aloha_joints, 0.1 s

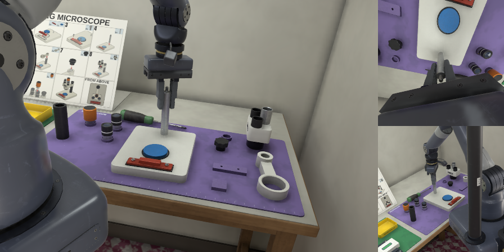R joints -11 48 85 0 47 136, 529 88 891, 0 0 -100, -81 58 0, 19. Torso joints 547. Base. Camera -58 -331 1177, 78 46 -43, 54 -84 9
[-0.185, 0.843, 1.478, -0.001, 0.822, 2.376, 0.18, 0.547, 0.000, 0.000, 0.000]

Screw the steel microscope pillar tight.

[-0.185, 0.845, 1.476, 0.000, 0.823, 2.836, 0.09, 0.547, 0.000, 0.000, 0.000]
